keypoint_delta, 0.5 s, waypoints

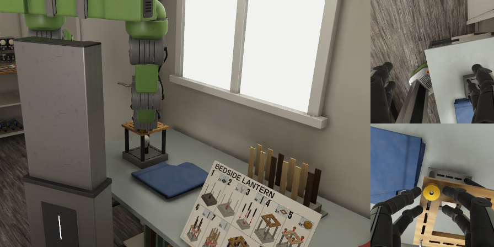R -171 621 1635, 0 100 0, -83 0 56, 34, tips 19 -25 146, 18 25 146, -18 25 146, -18 -25 147. L -573 485 1777, 1 100 0, 87 0 49, 126, tips 18 74 147, 18 -74 147, -18 -74 147, -18 74 147. Base. Camera 826, 1 34 94, 100 -4 0

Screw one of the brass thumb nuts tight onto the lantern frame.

R497500502509500506492500494t500500500i500500500m500499500r500500500 L500500500 B500500501
